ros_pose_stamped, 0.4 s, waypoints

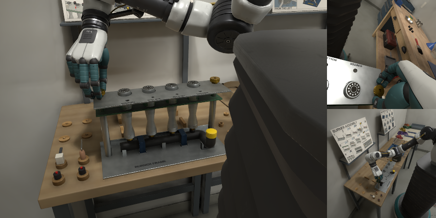R 407 -326 192, 1 -1 -100, 3 100 -1, 27, tips 15 26 124, 23 68 125, 6 67 126, -10 40 66, -22 39 59. Base. Camera 187 170 393, 12 -89 -44, -99 -12 -2
pose: {position: {x: 0.4069, y: -0.3258, z: 0.1924}, orientation: {x: 0.014, y: 1.000, z: -0.003, w: 0.003}}
gripper: {position: 0.0265}
thumb: {thumb_x: 0.0152, thumb_y: 0.0262, thumb_z: 0.1245}
index: {index_x: 0.0235, index_y: 0.0684, index_z: 0.1251}
middle: {middle_x: 0.0062, middle_y: 0.0671, middle_z: 0.1257}
ring: {ring_x: -0.0101, ring_y: 0.0402, ring_z: 0.0661}
little: {little_x: -0.0217, little_y: 0.0391, little_z: 0.0593}
base: {forward: 0.0000, left: 0.0000, turn_left: 0.000}

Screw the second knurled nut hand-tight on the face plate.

pose: {position: {x: 0.4068, y: -0.3254, z: 0.1928}, orientation: {x: 0.162, y: 0.987, z: -0.002, w: -0.001}}
gripper: {position: 0.0061}
thumb: {thumb_x: 0.0156, thumb_y: 0.0338, thumb_z: 0.1229}
index: {index_x: 0.0235, index_y: 0.0622, index_z: 0.1245}
middle: {middle_x: 0.0062, middle_y: 0.0610, middle_z: 0.1243}
ring: {ring_x: -0.0101, ring_y: 0.0402, ring_z: 0.0662}
little: {little_x: -0.0212, little_y: 0.0391, little_z: 0.0586}
